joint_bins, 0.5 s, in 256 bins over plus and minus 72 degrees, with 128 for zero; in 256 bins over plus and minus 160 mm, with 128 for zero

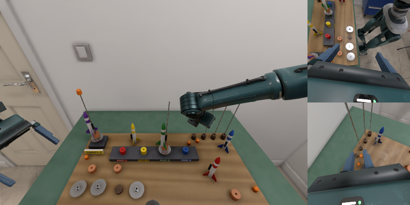R joints 110 27 -126 105 66 -85 -51, 522 -223 193, 44 -51 -74, -75 -66 1, 26. L joints 96 92 -96 111 135 -88 92, 310 322 258, -19 -68 -70, -96 26 1, 110. Torso joints 412. Base. Head 0 35. Camera 117 -1 577, 82 -1 -57, -1 -100 0

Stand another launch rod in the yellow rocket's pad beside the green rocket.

106 135 131 117 101 134 122 60 128 128 128 128 128 127 129 255 126 128 128 128 128 128
